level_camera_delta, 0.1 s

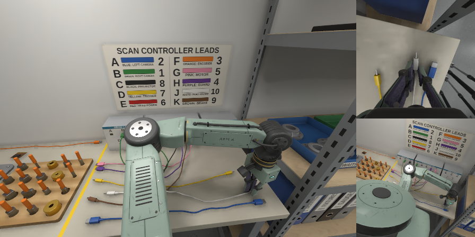R 273 481 318, 3 100 1, 31 0 -95, 11. Base. Camera 490, 0 49 87, 100 0 0

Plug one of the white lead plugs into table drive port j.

R500493500500500500489
